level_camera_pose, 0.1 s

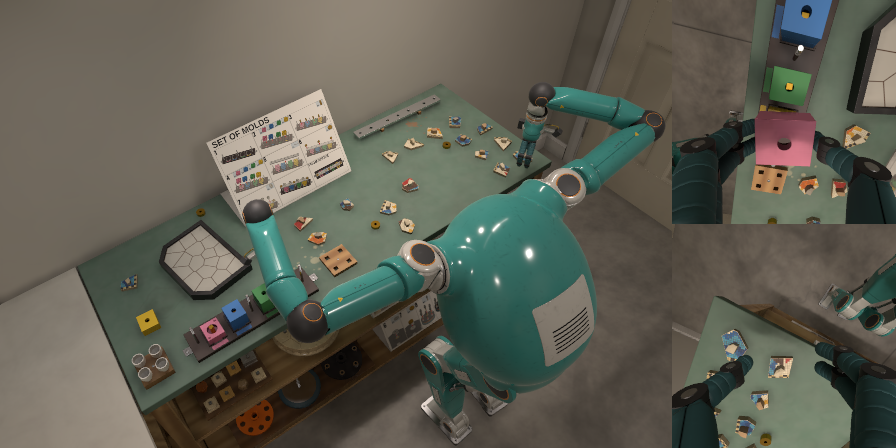R 523 1245 1303, 1 100 0, -42 0 -91, 67, tips 0 -43 145, 12 42 147, -12 42 147. L -258 1216 873, 1 100 1, -69 0 73, 50, tips 0 34 145, 12 -33 147, -12 -33 147. Base. Camera 1354, -6 76 64, 100 7 0
R631811576501600500458500409067t500500500i500500500m500500500 L435804468501600501431500573050t500500500i500500500m500500500 B500500500

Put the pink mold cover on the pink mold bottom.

R631811576501600500458500409068 L423802459500600500434500575035t500473491i500522494m500522494
